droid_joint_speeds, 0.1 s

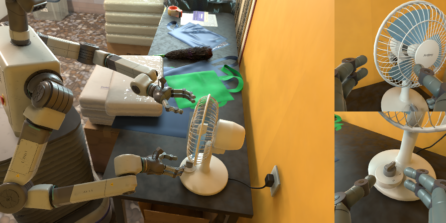R joints -37 15 46 125 -118 28 -122, 414 -546 76, 89 -23 -39, -19 -97 14, 46, tips 0 -32 145, 12 30 147, -12 31 147. L joints 76 -13 -78 63 -127 1 -85, 527 -437 263, 31 -95 4, -95 -31 -2, 75, tips 0 47 146, 12 -45 147, -12 -45 147. Torso joints 189. Camera -55 -1037 991, 46 57 -68, 80 -60 4

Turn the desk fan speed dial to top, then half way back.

[0.15, 0.08, -0.07, -0.14, -0.09, 0.01, 0.04, 0.64, 0.000, 0.000, 0.000, 0.000, 0.000, 0.000, 0.000, 0.000, 0.000, 0.29, -0.26, -0.30, -0.45, 0.11, -0.25, 0.30, 0.40, 0.000, 0.000, 0.000, 0.000, 0.000, 0.000, 0.000, 0.000, 0.000, 0.000]
